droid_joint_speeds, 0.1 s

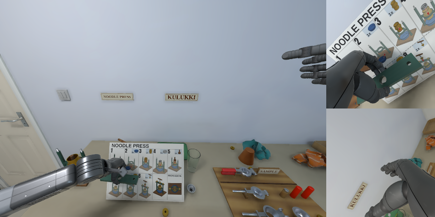R joints 33 131 18 126 -87 57 -30, 354 -298 695, 87 45 -21, 43 -89 -15, 96, tips 15 -12 123, 21 106 124, 4 106 125, -13 107 122, -28 104 102. L joints 58 61 -68 126 42 -73 60, 429 220 176, 0 0 -100, -100 9 0, 32, tips 15 -23 125, 24 -70 125, 6 -70 125, -10 -43 56, -22 -42 51. Torso joints 366. Base. Camera 84 2 693, 91 2 -40, 2 -100 0

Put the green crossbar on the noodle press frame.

[0.00, -0.01, -0.01, 0.01, -0.01, 0.00, 0.01, 0.00, 0.000, 0.000, 0.000, 0.000, 0.000, 0.000, 0.000, 0.000, 0.000, 0.000, 0.000, 0.000, 0.000, 0.000, 0.000, 0.05, 0.48, 0.17, -0.25, 0.46, 0.35, -0.50, 0.82, 0.000, 0.000, 0.000, 0.000, 0.000, 0.000, 0.000, 0.000, 0.000, 0.000, 0.000, 0.000, 0.000, 0.000, 0.000, 0.004, 0.000, 0.000, 0.00]
